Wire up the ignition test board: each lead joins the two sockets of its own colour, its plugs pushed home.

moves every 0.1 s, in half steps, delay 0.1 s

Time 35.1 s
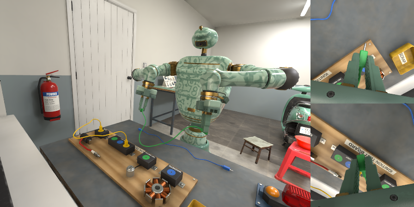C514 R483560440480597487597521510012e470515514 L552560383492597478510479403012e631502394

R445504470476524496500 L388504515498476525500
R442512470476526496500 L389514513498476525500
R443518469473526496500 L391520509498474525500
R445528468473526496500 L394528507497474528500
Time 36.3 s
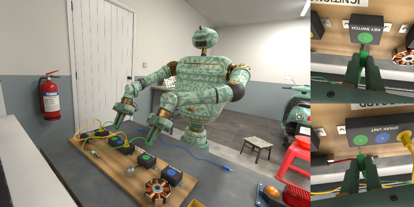C514 R453581421471583452587501450012e473534520 L497581384459583462566499425012e591521408

R502506499497502500500
L502500499500500500500
hold
hold
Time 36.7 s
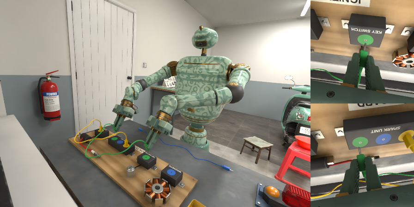C514 R453583421470582451586500448012e474535520 L497583383458582461568500426012e591523409

hold
hold
hold
hold
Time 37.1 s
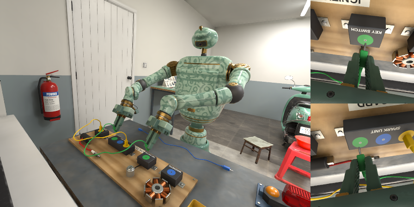C514 R453583421470582451586500448012e474535520 L497583383458582461567500426012e591523409

hold
hold
hold
R500500500498500501500 L501498502498500501500
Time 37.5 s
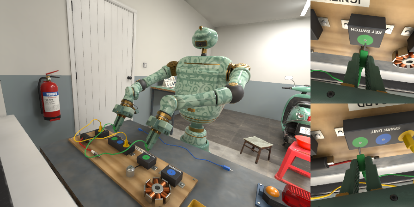C514 R453583421470582451586500448012e474535520 L497583383458582461567500426012e591523409

R499502498489500506500 L499500498492500509500
R498506494482500512500 L499502496486500517500
R496508493474500516500 L496504495479500522500
R499510493470500517500 L496506495475500526500
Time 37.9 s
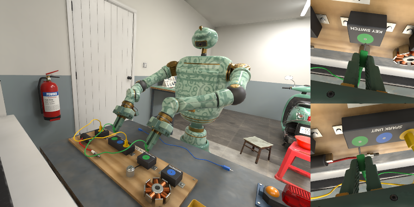C514 R453584420466575444586500448012e475537522 L497584383452575456568500426012e593524408

R499510496467500520500 L499508498474500529500
R499510498467500520500 L500508500474500529500
R503508500473500517500 L501506502479500525500e519534508
R504506502480500514500 L501504504482502520500
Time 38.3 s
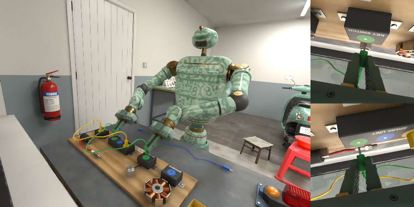C514 R452587419457556429586500448012e477545529 L497586382439556444568500426012e598532409

R503502503488500507500
R501500502 L501502502495500504500
R500498500498500501500
L500500500
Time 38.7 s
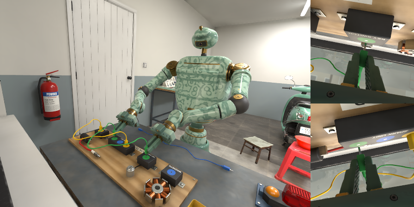C514 R453587419455548425586500448012e480549532 L497586383435548441567500426012e600535410

hold
hold
hold
hold
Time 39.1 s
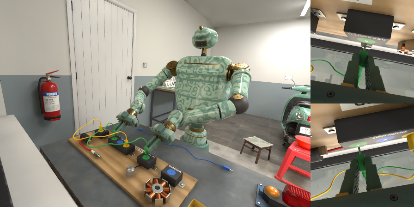C514 R453587419455548425586500448012e480550532 L496586383435548441567500426012e600536410

hold
hold
hold
R498500501
R498504501 L502504499
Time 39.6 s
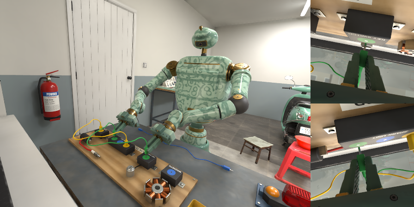C514 R453587419455548425586500448012e480550532 L496586383435548441567500426012e600536410

R498508501 L502508499
R500510500 L501510502
R500510500 L501510502
R500512500 L501510502
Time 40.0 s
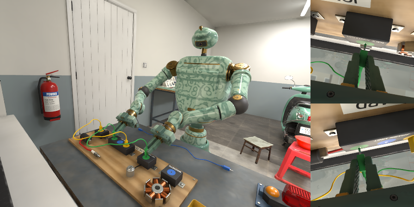C514 R452589419455548425586500448012e481550531 L497588382435548441567500426012e600536411

R498512501 L500512500
R498516501 L500516500
R498520501 L500516500
R498518501 L502516499
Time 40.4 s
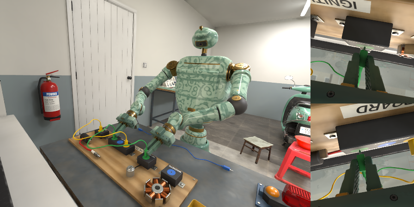C514 R452590419455547424586500449012e481551531 L496589382435547441567500426012e599538412

R498522501 L502520499
R500526500 L502524499
R497528500 L502526499
R497528500
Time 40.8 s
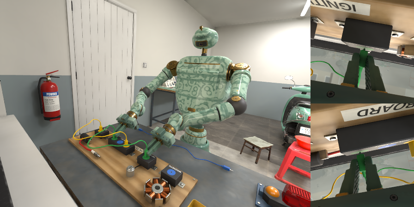C514 R453590419454546424586500448012e482552531 L497590383434546440567500426012e599538412

L500522500
L500518500
hold
hold
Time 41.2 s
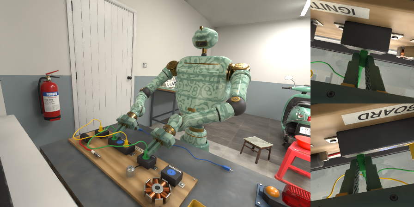C514 R452591419454546424586500448012e483552531 L497591382434546440567500426012e599539413

hold
R497508500 L500508500
R497498500 L500498500
L500496500
R500496500
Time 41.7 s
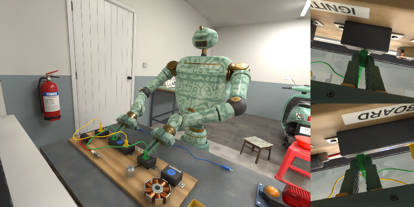C514 R452592419455548425586500449012e482551531 L496591382435548441567500426012e600538412

hold
hold
hold
R498498501500500500513 L500496500500500500513
